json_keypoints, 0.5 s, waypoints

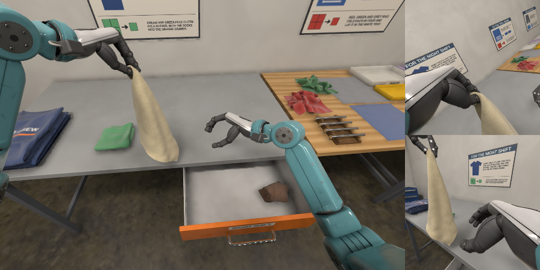R 515 -79 1003, 3 73 -68, 95 20 26, 45, tips 15 17 124, 21 77 125, 4 77 126. L 571 122 1209, 24 -41 -88, -88 29 -38, 0, tips 16 -38 125, 22 -50 126, 4 -44 124. Base. Head -6 46. Camera 134 -8 1407, 69 -7 -72, -10 -99 0
{"right": {"points": [511.2, -166.5, 1084.7, 484.2, -85.3, 994.4, 545.8, -72.4, 1011.0], "thumb": [14.9, 16.8, 124.0], "index": [21.1, 76.8, 125.3], "middle": [4.1, 77.0, 125.6]}, "left": {"points": [541.2, 171.5, 1314.4, 561.8, 125.2, 1205.1, 579.4, 119.5, 1212.7], "thumb": [16.4, -37.8, 124.8], "index": [21.8, -50.4, 125.7], "middle": [3.8, -43.9, 124.1]}, "base": [0.0, 0.0, 0.000], "head": [-0.101, 0.799]}

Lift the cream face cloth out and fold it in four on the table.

{"right": {"points": [511.2, -166.5, 1084.7, 483.9, -85.4, 994.3, 546.0, -72.4, 1011.1], "thumb": [14.7, 16.6, 124.0], "index": [21.1, 77.4, 125.6]}, "left": {"points": [541.2, 171.5, 1314.5, 561.8, 125.2, 1205.3, 579.4, 119.5, 1212.9], "thumb": [20.7, -78.1, 102.4], "index": [17.4, -22.6, 110.7], "middle": [5.8, -32.9, 116.6]}, "head": [-0.102, 0.801]}
